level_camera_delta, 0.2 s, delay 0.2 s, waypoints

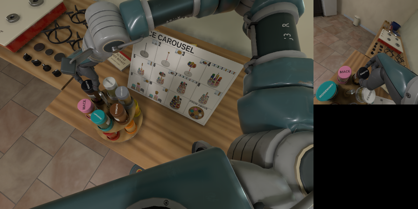R -215 388 243, -9 98 -19, -92 -1 40, 22, tips 15 20 124, 15 71 125, 7 45 63, -10 42 56, -22 42 51. Base. Head -17 66. Camera 648, 0 91 41, 100 0 0

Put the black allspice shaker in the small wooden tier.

R501519500500501500485t502522495i503479494m500500500r500499501l501500500 B500500500 E501500
